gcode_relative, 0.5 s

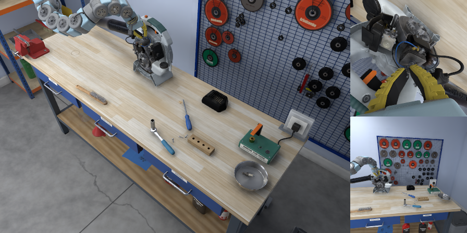R 482 428 272, -2 46 -89, -55 -75 -37, 4. Base. Camera 1727 -374 1150, -53 44 -73, 65 76 -1

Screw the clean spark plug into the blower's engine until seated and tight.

G91 G1 X-0.4 Y0.1 Z-0.3 A-0.2 B-5.8 C11.1 S14.0
